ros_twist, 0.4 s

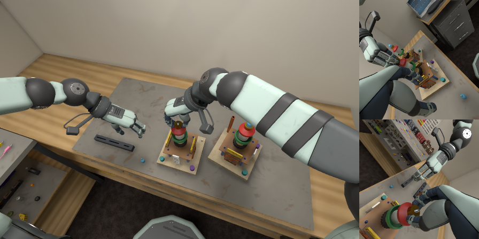R 467 37 236, 0 0 -100, -6 100 0, 20, tips 13 22 105, 20 54 105, 6 55 106, -8 34 50. L 409 182 204, 0 0 -100, -21 98 0, 51, tips 13 -8 105, 20 -71 106, 5 -71 105, -8 -34 56. Base. Camera 219 -87 675, 50 23 -83, 32 -94 -7

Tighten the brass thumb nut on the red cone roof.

right_twist: {linear: {x: 0.001, y: 0.000, z: 0.000}, angular: {x: -0.01, y: 0.00, z: -0.72}}
right_gripper: {position: 0.005}
right_thumb: {thumb_x: 0.000, thumb_y: 0.000, thumb_z: 0.000}
right_index: {index_x: 0.000, index_y: 0.000, index_z: 0.000}
right_middle: {middle_x: 0.000, middle_y: 0.000, middle_z: 0.000}
right_ring: {ring_x: 0.000, ring_y: 0.003, ring_z: -0.004}
left_twist: {linear: {x: 0.000, y: 0.000, z: 0.000}, angular: {x: 0.00, y: 0.00, z: 0.00}}
left_gripper: {position: 0.050}
left_thumb: {thumb_x: 0.000, thumb_y: 0.000, thumb_z: 0.000}
left_index: {index_x: 0.000, index_y: 0.000, index_z: 0.000}
left_middle: {middle_x: 0.000, middle_y: 0.000, middle_z: 0.000}
left_ring: {ring_x: 0.000, ring_y: 0.000, ring_z: 0.000}
cmd_vel: {linear: {x: 0.000, y: 0.000}, angular: {z: 0.000}}
